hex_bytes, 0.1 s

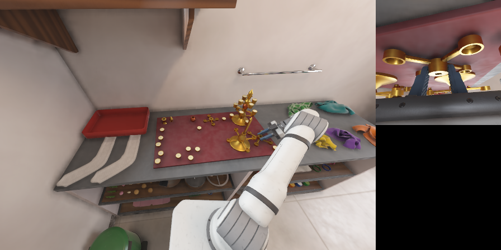R 496 654 551, -71 71 1, -2 0 -100, 33. Base. Camera 691, 0 70 71, 100 0 0

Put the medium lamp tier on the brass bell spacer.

75A852775800800800FF8800800800
